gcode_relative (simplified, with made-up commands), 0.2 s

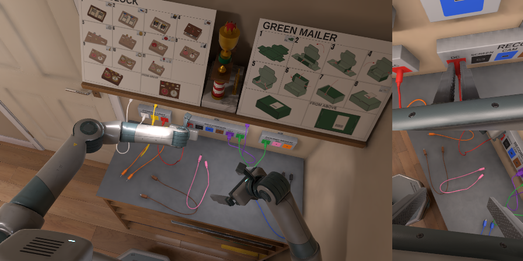R 459 -324 342, 27 43 -86, 85 -53 0, 128. L 791 -107 139, 68 -1 -73, -1 -100 0, 12. Base. Camera 81 -250 1285, 52 8 -85, 21 -98 4

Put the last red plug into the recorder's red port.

T2 G91 G1 X0.1 Y0.2 Z-0.3 A0.0 B0.0 C0.0 S0.0
